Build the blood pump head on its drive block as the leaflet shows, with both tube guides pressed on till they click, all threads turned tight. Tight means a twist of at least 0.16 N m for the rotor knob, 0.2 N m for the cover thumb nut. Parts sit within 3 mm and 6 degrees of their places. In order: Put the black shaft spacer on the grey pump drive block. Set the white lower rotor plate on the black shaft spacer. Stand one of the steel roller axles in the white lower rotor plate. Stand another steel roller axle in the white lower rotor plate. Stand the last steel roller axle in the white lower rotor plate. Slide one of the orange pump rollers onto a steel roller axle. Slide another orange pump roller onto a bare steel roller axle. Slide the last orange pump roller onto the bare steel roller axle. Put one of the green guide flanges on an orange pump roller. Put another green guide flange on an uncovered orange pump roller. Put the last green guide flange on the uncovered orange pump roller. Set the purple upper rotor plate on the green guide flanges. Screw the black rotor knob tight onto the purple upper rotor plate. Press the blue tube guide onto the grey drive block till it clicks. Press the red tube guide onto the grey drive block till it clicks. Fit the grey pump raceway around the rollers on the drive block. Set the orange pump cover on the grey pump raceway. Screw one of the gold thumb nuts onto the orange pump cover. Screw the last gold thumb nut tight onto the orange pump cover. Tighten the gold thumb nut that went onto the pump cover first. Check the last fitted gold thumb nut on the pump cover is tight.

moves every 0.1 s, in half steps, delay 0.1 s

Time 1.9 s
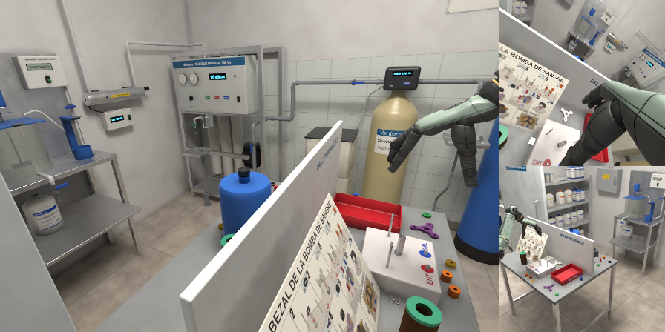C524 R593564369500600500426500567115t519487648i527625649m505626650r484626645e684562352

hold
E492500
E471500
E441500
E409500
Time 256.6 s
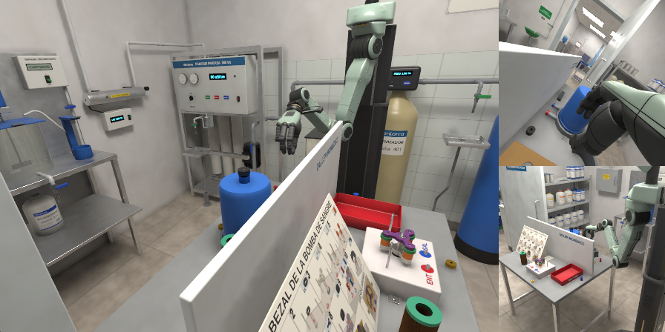C524 R533587476490594467452466419044t520524648i531587650m508587649r487548580e615591555

R466600486498498486500
R473598465504494487500
R487592443511488491500
R501584429515482492500
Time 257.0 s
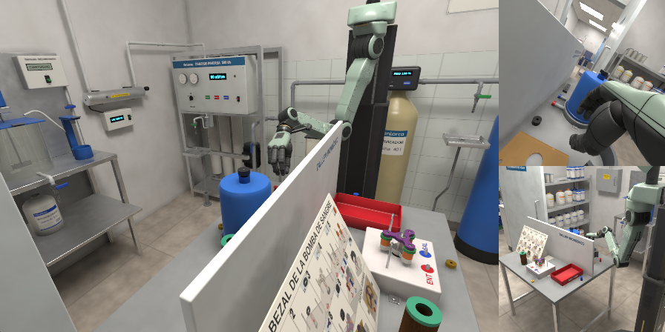C524 R528609472502594467451472417044t520524648i531587650m508587649r487548580e613590556

R516574421517476494500
R529566416518474498500
R541556414520472499500
R548550417520470499500
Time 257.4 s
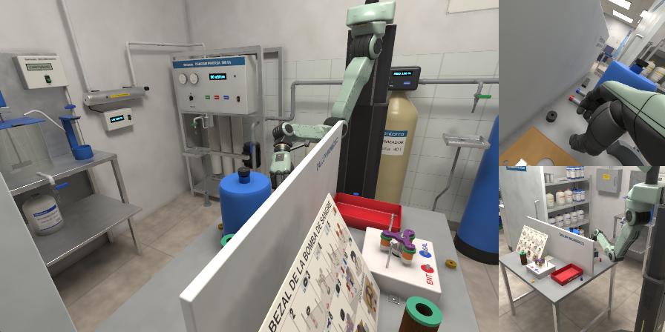C524 R532625456512597481466486407044t520524648i531587650m508587649r487548580e605585546

R547544427518472498500
R545540440514476498500
R535536459510482501500
R523532477506490501500
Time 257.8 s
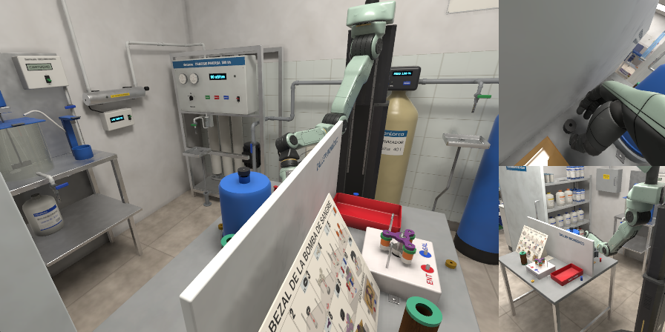C524 R541635442516599496485499401044t520524648i531587650m508587649r487548580e599577532

R513520490
hold
hold
hold
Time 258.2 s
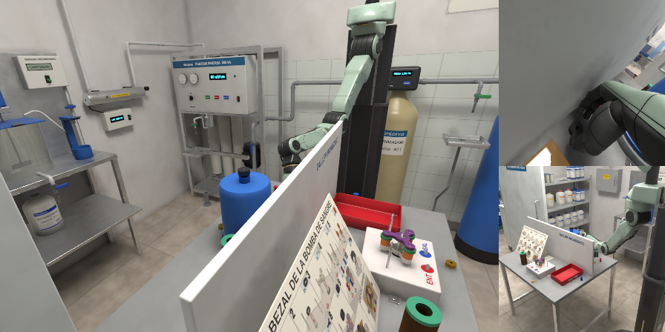C524 R543638441515599498488500401044t520524648i531587650m508587649r487548580e599575529

hold
hold
R502500500
R504498501
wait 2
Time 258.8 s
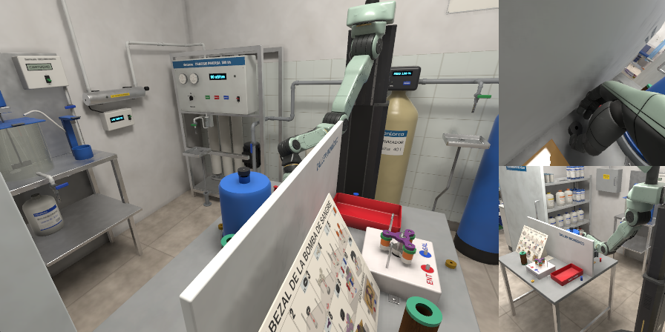C524 R543638441515599498488500401044t520524648i531587650m508587649r487548580e599575529

hold
R502510500
R500520500500498500500
R500522500
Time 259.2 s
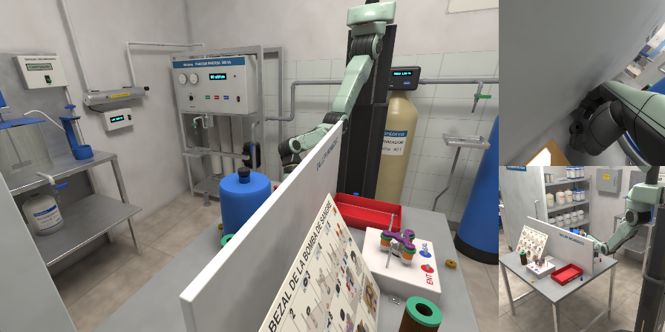C524 R543639441515599498488500401044t520524648i531587650m508587649r487548580e599575530

R502522498
R504522498
R502518500
R502512500
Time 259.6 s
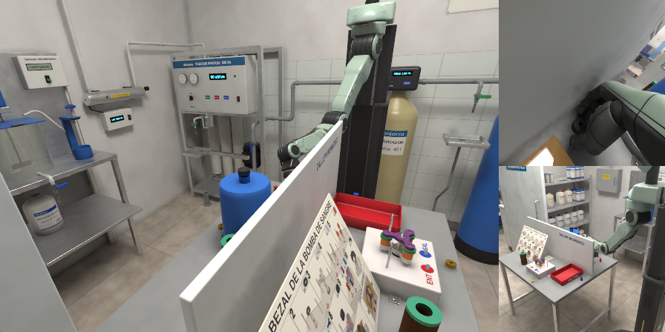C524 R543644441516599498489500401044t520524648i531587650m508587649r487548580e598574529

hold
Rm500501501
hold
Rt500502500i500498500m500500501
Rt500505500i500495500m500496500
Rm500495500
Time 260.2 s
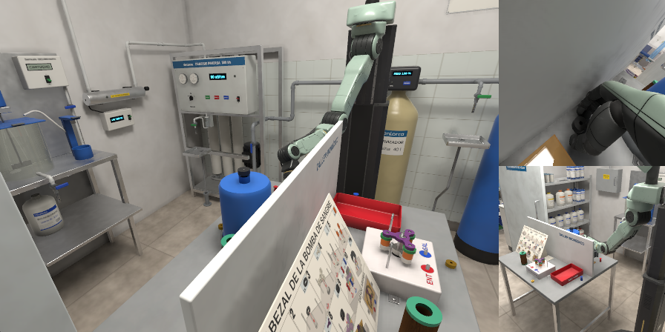C524 R543644441515599498489500401044t520525648i531587650m508587650r487548580e598574529

Rt500504500i500495500m500495500
Rt500503500i500495500m500496500
Rt500503500i500495500m500496500
Rt500503500i500495500m500496500
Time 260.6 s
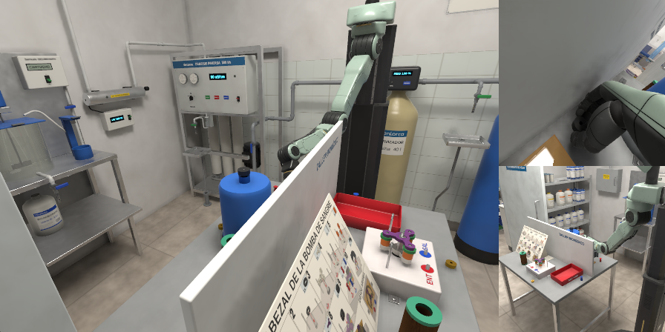C524 R543645441515599498489500401032t520530648i531581650m508582650r487548580e598574529

Rt500504500i500495500m500496500
Rt500504500i500495500m500496500
Rt500499500i500500499m500496501
Ri500501500m500499501
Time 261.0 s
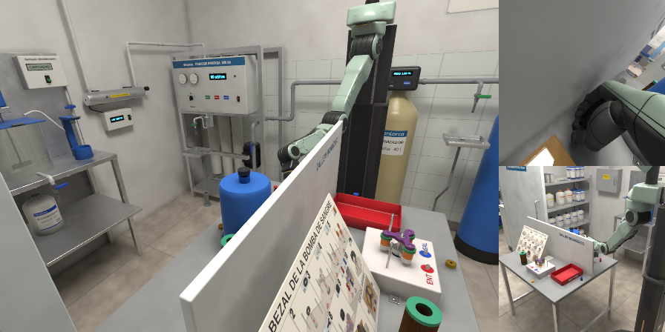C524 R543645441515599498489500401026t520532649i531576650m508577649r487548580e598574529

Rt501511498i499494499m500497499r500500498
Rt502522495i499489498m499494497r500500496
Rt502528492i498485496m499490495
Rt502526492i498486495r500500496
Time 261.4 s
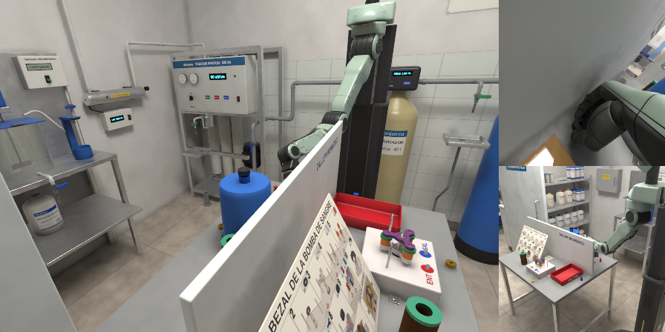C524 R543644441515599498489500401023t520533649i531576651m508575650r487548578e598574529

Rt503526492i497484495m500489496r500500497
Rr500500497
Rt503523493i498486496m500491497r500500497
Rt503526492i498485495m499490496r500501497
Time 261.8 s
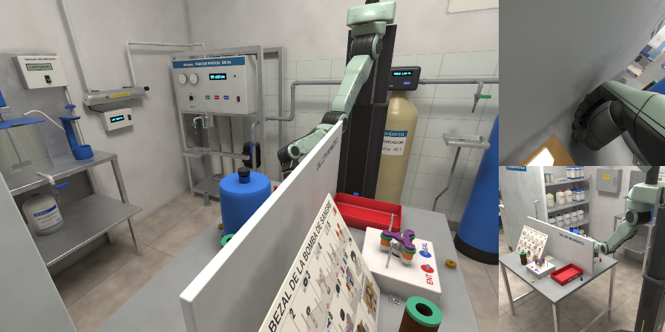C524 R543645441515599498489500401022t519534649i531575650m508575649r487548574e598574529

R502502500r500501497
R502496500r500501497e484484502
R502482500t503523493i497486495m500491496r500501497e484470502
R502466498t502519494i498488496m500493497e484456502
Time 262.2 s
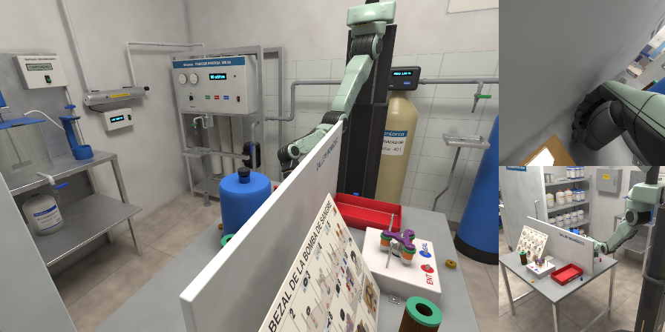C524 R543644441515599498489500401022t519534649i531575650m507575649r487550570e598574529

R504454499r500502499e484452502
R504448499t502519495r500502499e486452504
R502456500e484450502
R502462498e482450500
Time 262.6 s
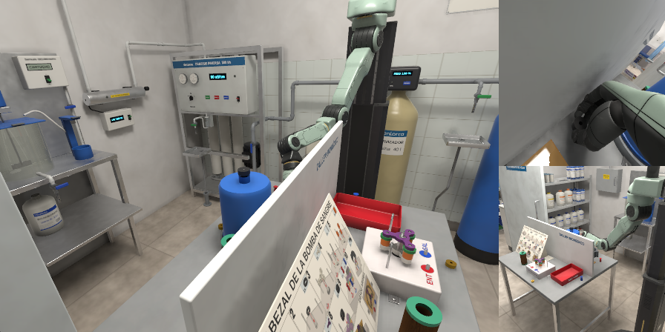C524 R543634441515599498489500401022t519534649i531575650m508575649r487552568e598566529

R502464498e482452502
R504464499e484452502
R504462499e482450502
R504460499e482450502
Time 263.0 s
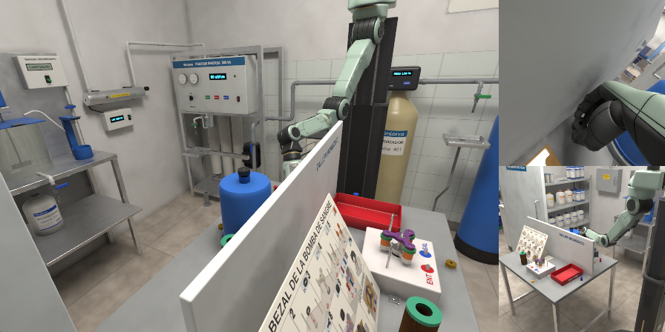C524 R543625441515599498489500401022t519534649i531575650m508574649r487552567e598557529

R502460500e482450502
R502466500e482448500
R502478498e480450501
Re480468501
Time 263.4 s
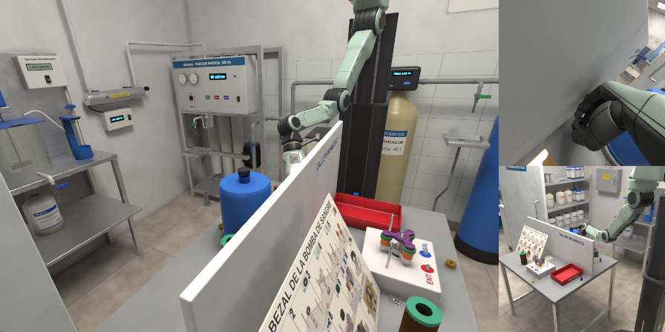C524 R543616441515599498489500401022t519534649i531575650m508574649r487552567e598547529

hold
hold
hold
hold
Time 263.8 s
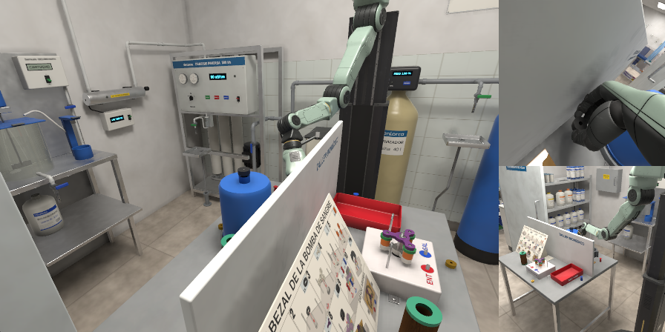C524 R543615441515599498489500401022t519534649i531575650m508574649r487552567e598545529

R501486504498502500500
R497470508
R490458513496502501500t503520495m500494498
R484446520492502499500
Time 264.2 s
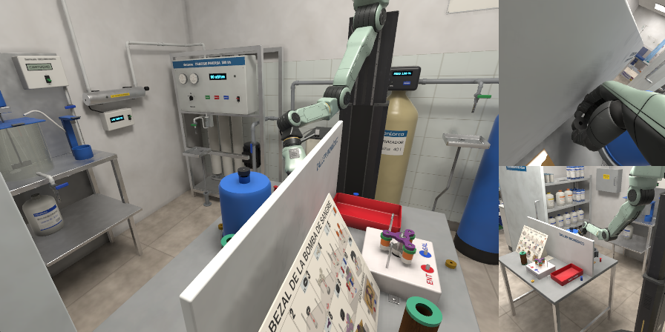C524 R542612442515599497488499401022t519534649i531575650m508574649r487552567e599546530

R483430526490502499500t504521494i497487496m500493497
R486418530492502501500t504523493i497486496m500492497
R499412522495500505500t504526492i497485495m500490496
R509406511499498506500t503527491i498483494
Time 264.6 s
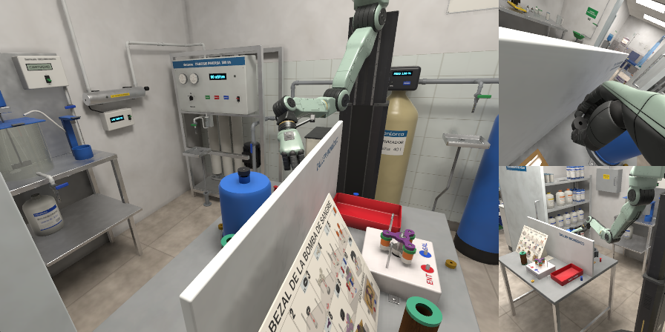C524 R538596448514598490486492401022t520534649i531575651m508575649r487552567e600549536

R520406499502496504500
R527406488504494503500
R528406486504490501500
R526406487504486499500
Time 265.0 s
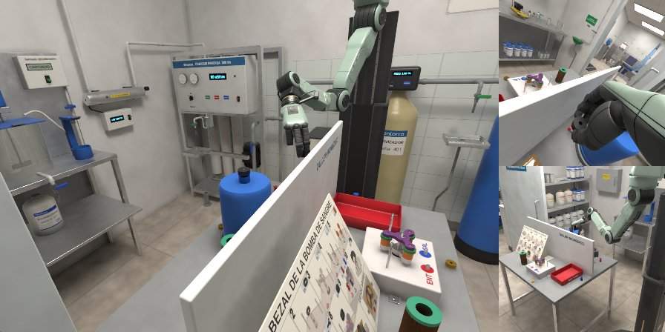C524 R541575449510599490488491401022t519534649i532575650m508574649r487552567e600549535

R532408482506482497500
R539412477505478495500
R545422472507476493500
R549432470507476491500
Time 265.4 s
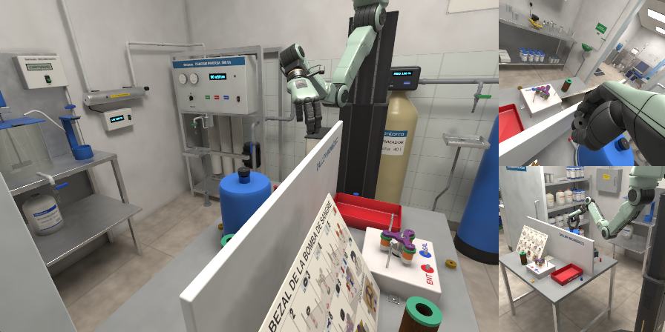C524 R548554446512599494501494400022t519534649i532575650m508575649r487552567e595542527

R543444470507480491500t504523493i497485495m499492497
R531458478505484493500t504525492m499491496
R519478488t504523493
Rt503519495i497487496m500494498
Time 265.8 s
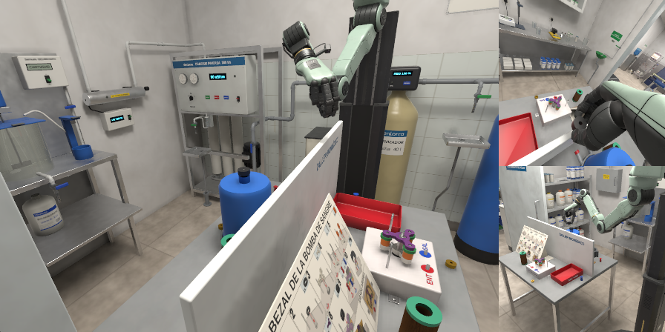C524 R557541441518598501516498401022t520534649i532575650m508574649r487552567e592533518

hold
hold
hold
hold
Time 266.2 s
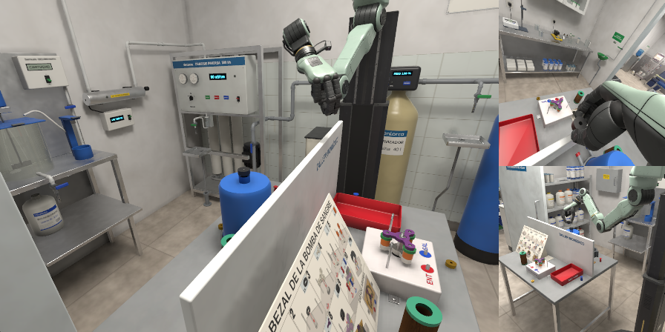C524 R557540441518598501517498401022t520534649i531575651m508575650r487552567e592533518

R503504496
hold
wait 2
R502502498 B500500504
B501500516
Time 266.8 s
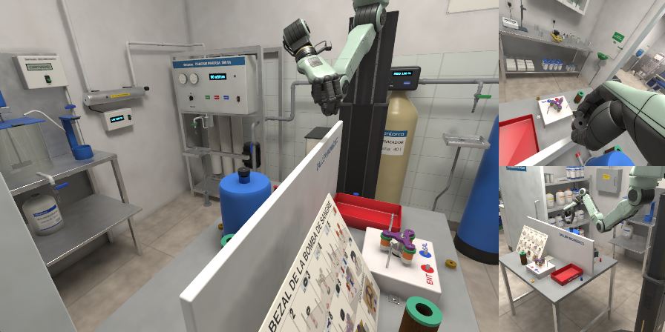C524 R558541440518598501517498401022t520534649i531575651m508575650r487552567e592533518

B501500531
R506504495 B502500542
R507504493 B501500546
B500500541
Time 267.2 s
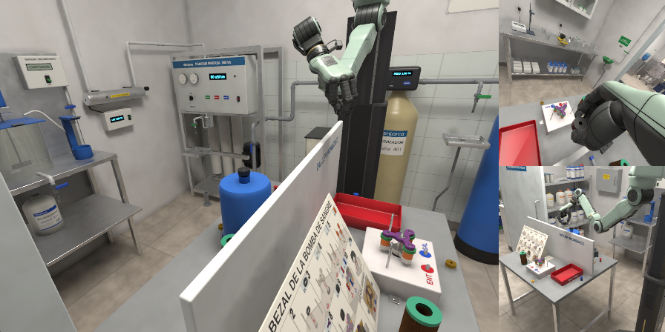C524 R569540433519598502525497403022t520534649i531575651m508575650r487552567e597533512

B500500529
R500500504
R496500504 B507500502
B521500499
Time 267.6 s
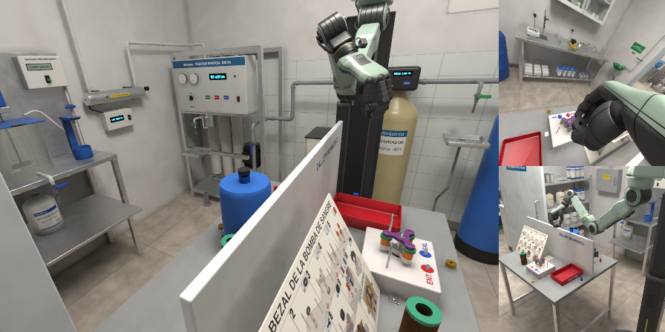C524 R584540425518598504533498406022t520534649i531575651m508575650r487552567e604533507

B535500500
B543500502
B545500502
B543500500
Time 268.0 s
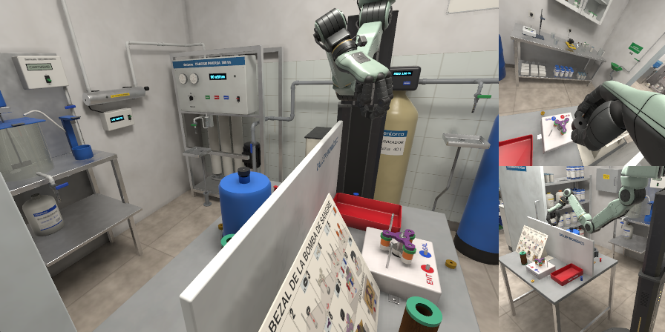C524 R580540414518598503533497406022t520534649i531575651m508575650r487552567e599532495

Rt502519495 B534500501
B520500501
B506500498
R508494508 B499500487
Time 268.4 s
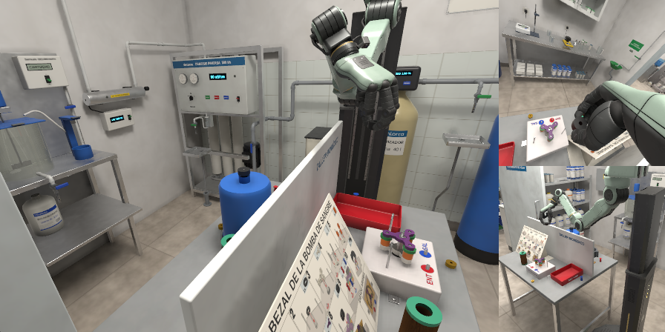C524 R573542397518598505533498406022t520534649i531575651m508575650r487552567e591532481

R514498499500500502500t502519495 B499500470
B501500458
R490502498 B502500455
B502500461
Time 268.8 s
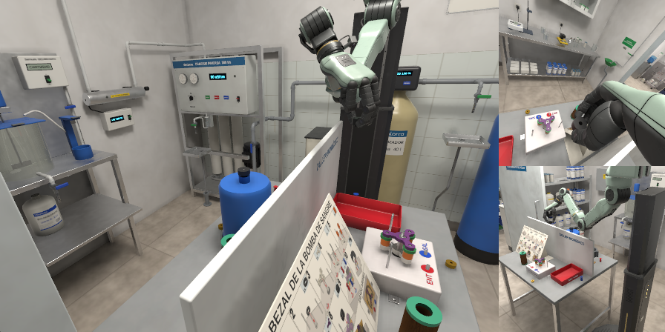C524 R563541404517598503526498403022t520534649i531575651m508575650r487552567e586532485

B501500474
hold
R514498496
hold
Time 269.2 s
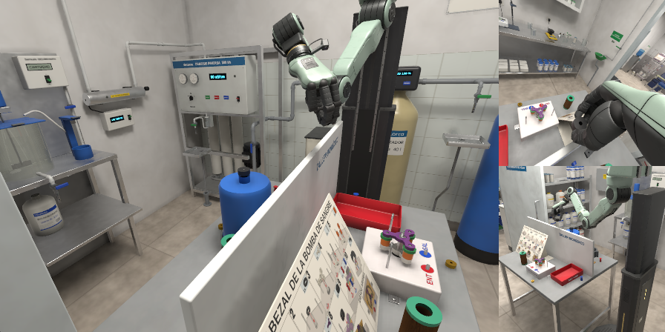C524 R548541412519598501518498402022t519534649i531575651m508575650r487552567e579532490

hold
hold
hold
hold
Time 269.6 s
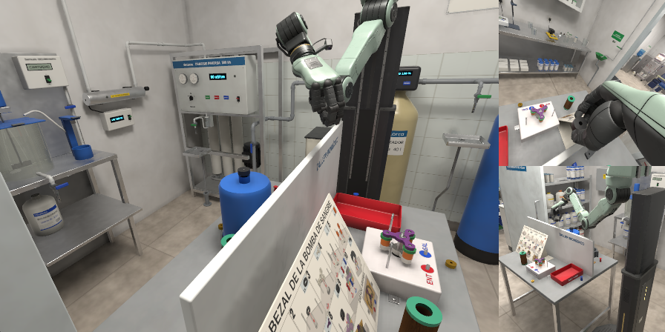C524 R549541411518598501518498402022t519534649i531575651m508575650r487552567e580532490

hold
hold
hold
R509516495500498500500
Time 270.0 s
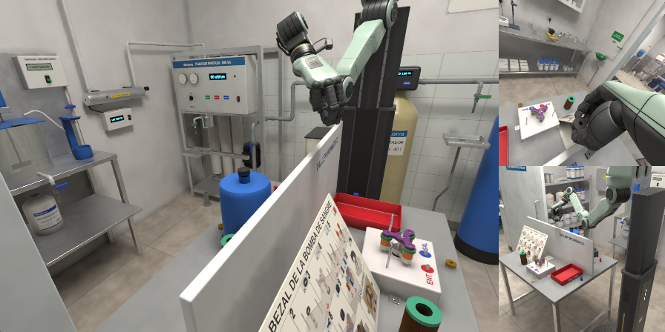C524 R549541411518598501518498402022t519534649i531575651m508575650r487552567e580532490

R524534485500494500500
R540550477500490500500
R549560472500490500500
R555570467500488500500
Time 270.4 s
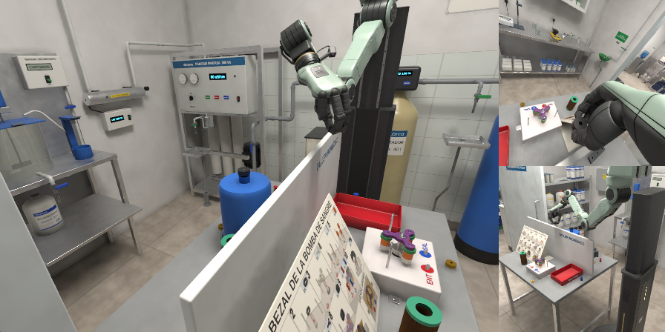C524 R554548408518598502522498403022t519534649i531575651m508575650r487552567e583535490

R556576465500486500500
R558578465500486500500t502520494i498486495m500493497
R559580467500488500500t502523493i498485495m500492497
R559578467500488500500t502525492i497484494m500491496
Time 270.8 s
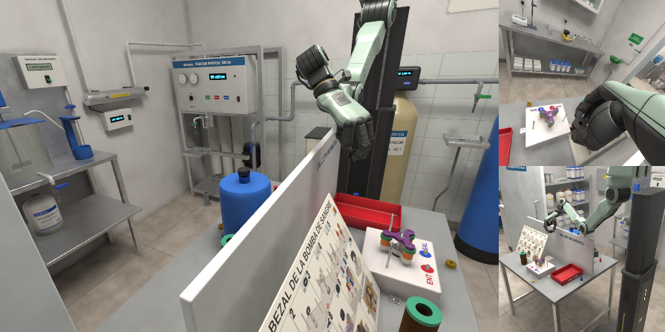C524 R567564400518598505532499405022t519534649i531575650m508575650r487552567e591539488

R561578467498486500500t503526492m500490496
R560578465498488500500
R558578465498488500500i498484495
R560576465498488502500
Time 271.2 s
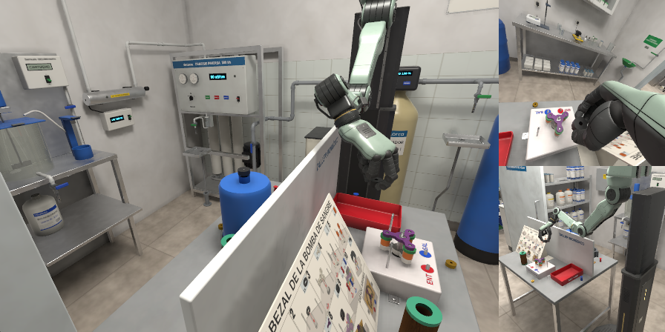C524 R580582393518598507541499409022t519534649i530575650m509574650r487552567e598541486

R560574465498490502500
R553568472498490502500
R544562479498492502500
R527554487
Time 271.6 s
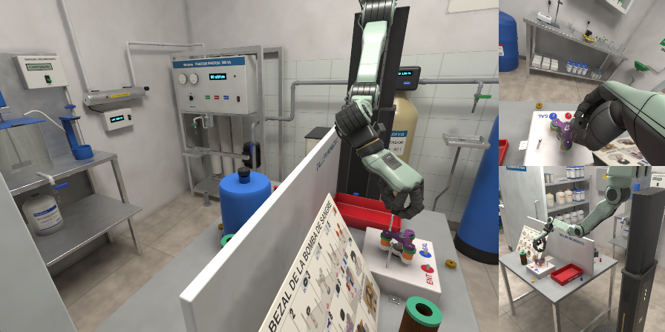C524 R593599386516598509550500413022t519534649i531575650m509575650r487552567e603539481

R509542495
R502522500498500500500
hold
Rt504520494i498487495m499494497
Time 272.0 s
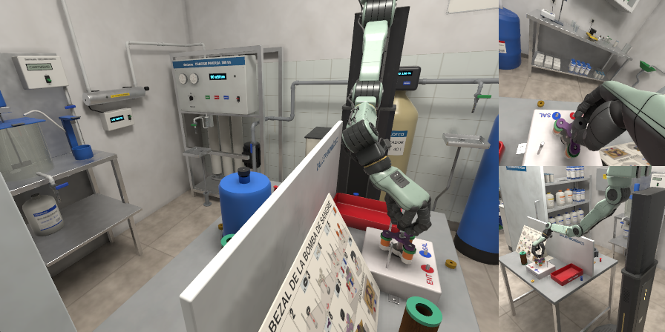C524 R597609384515598509551500414022t519534649i531575650m509575650r487552567e604538479

Rt504519495i498487496
hold
Rm500494498
R498498500
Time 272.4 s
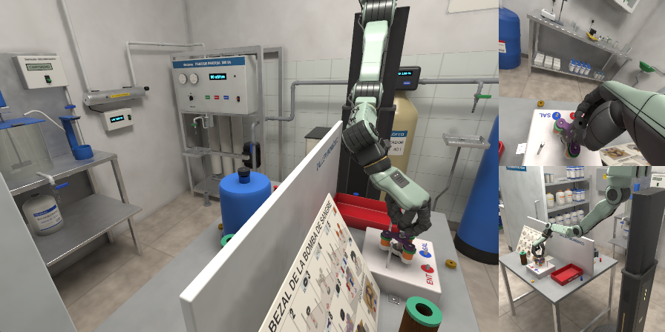C524 R597609384515599508551499414022t520534649i531575650m508575649r487552567e604538479

R498496500
R498496500
hold
hold
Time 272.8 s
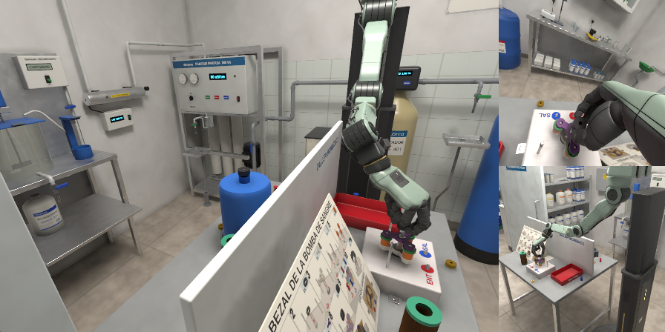C524 R596608384515599508551499414022t520534649i532575651m509575649r487552567e604538480

R502506500
R504512500
R502514500
R500512500
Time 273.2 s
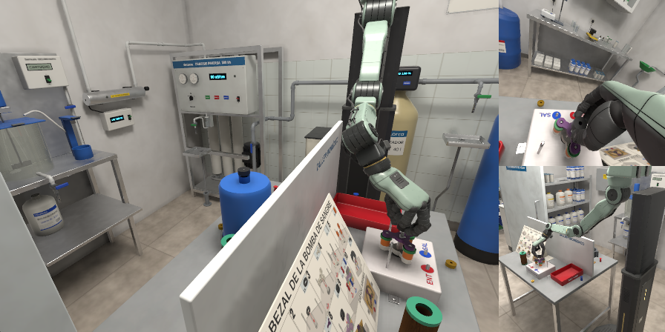C524 R597609384515599508551499414022t520534649i532575651m509575649r487552567e604538479

R500510500
R500508500
R500508500
R500506500
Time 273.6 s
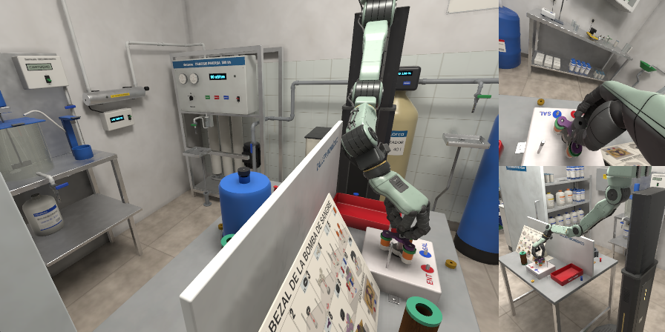C524 R597612384515599508551499414022t520534649i532575651m509575649r487552567e604537479

R500504500
R500502500500502500500
R500502502500514500500
R500502502500528500500
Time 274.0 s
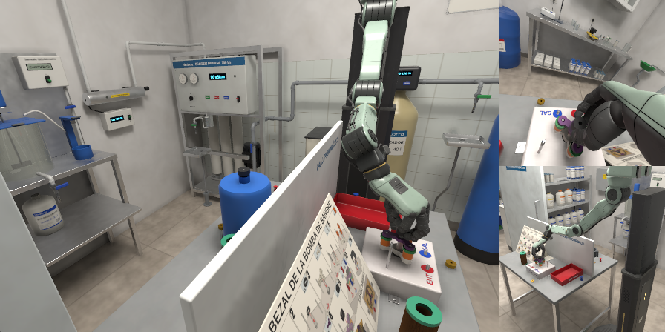C524 R597613384515599508551499414022t520534649i532575651m509575650r487552567e604537478

R498502502500536500500t503520494i497486495
R498502502500536500500t503523493i497484494m499492497
R500502502500536500500t503525492i497483494m499491496
R498500502500538500500t504526492
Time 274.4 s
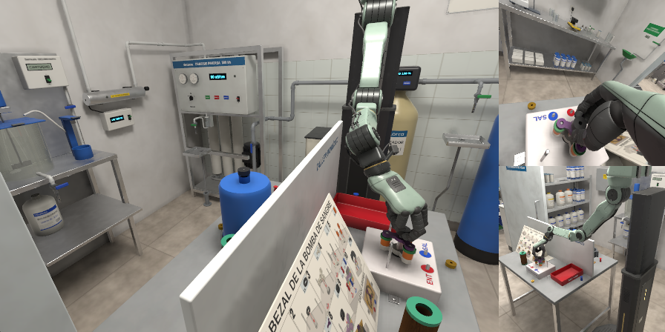C524 R597613384517598504528499404022t520534649i531575650m508575650r487552567e609546487

R498500502500536500500m500491496
R500500502500536500500
R500500502500536500500t504523493i497484495m500492497
R500500502500532500500t503519495i497486496m499495498
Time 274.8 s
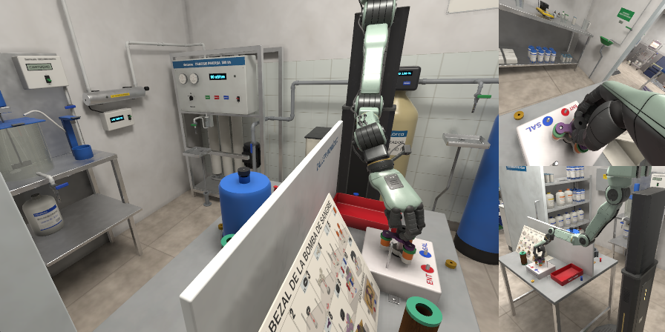C524 R597613384518598499500499400022t519534649i532575650m509574649r487552567e614552494

R500500502498520502500t504521494i497485495m499493498
Rt503519495i497486495m500494498
hold
hold
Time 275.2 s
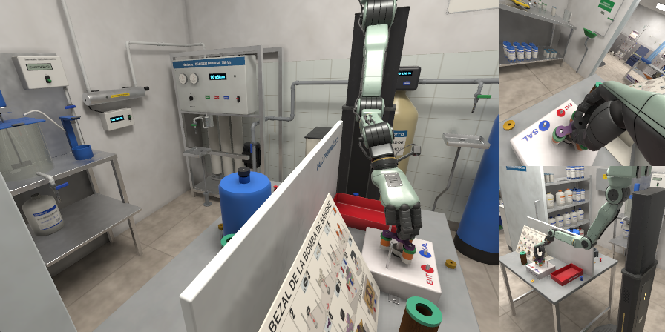C524 R597613384517598496484499401022t519534649i531575651m508575650r487552567e617554498

hold
R500500496503500506500t503514496i498490496m499496498
R501502492503500512500t501505499i499496499m500498499
R503502488504500514500t499500500i500501500m500501500
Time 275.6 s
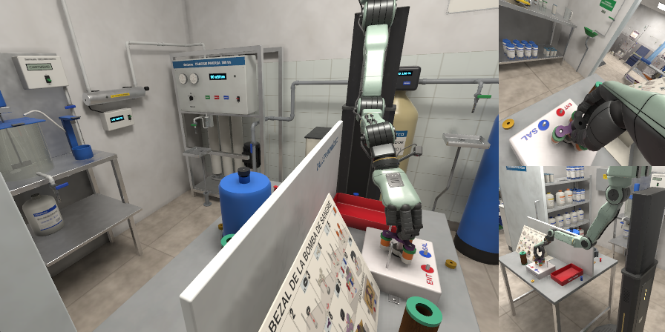C524 R597613384514599497485500401023t520533649i531575650m508574649r487552567e617554497

R502500486504500516500t500501500
R502502484502500516500t500502500i500502501m500502501
R504500481502500514500t500503499i500502500m500502500
R514500480501500508500t500504499i500504500m500504500
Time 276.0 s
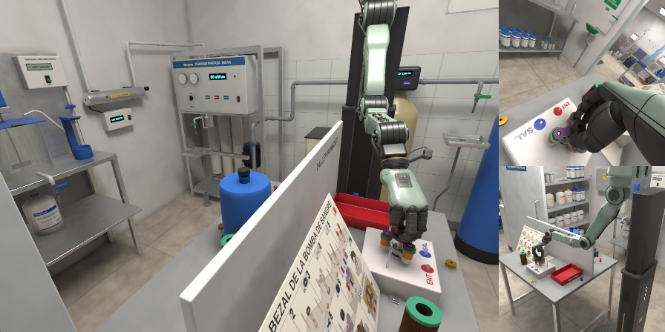C524 R597613382503600500485500401032t519525650i531576651m509575650r487552567e620553495

R522502477498500504500t501504498i500508499m500507500r500498503
R519500470t503503498i500510500m500510500r500497507
R507500461t503506498r500497508
R493500459t501509498r500498507
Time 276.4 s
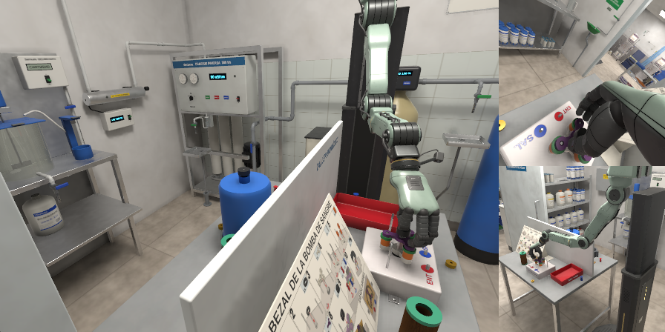C524 R600613378500600500484500401049t521517649i531585650m509584650r487549572e621552492

R478498464t498512499r500499505
R464498482t495511499r500500504
R456498501t492508499
R464500522t491502500
